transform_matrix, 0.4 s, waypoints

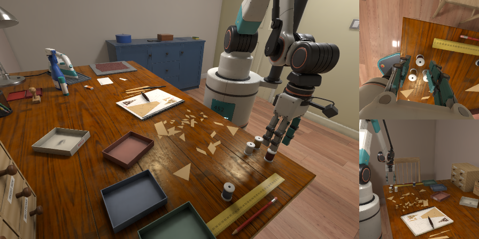R 453 248 88, 0 0 -100, 84 -54 0, 52. Camera 990 154 425, -76 -36 -53, -45 89 5
matrix: 0.540 0.841 -0.001 0.453 0.841 -0.540 0.000 0.248 0.000 -0.001 -1.000 0.088; gripper: 0.052

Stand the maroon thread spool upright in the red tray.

matrix: 0.541 0.841 -0.001 0.455 0.841 -0.541 0.000 0.248 0.000 -0.001 -1.000 0.055
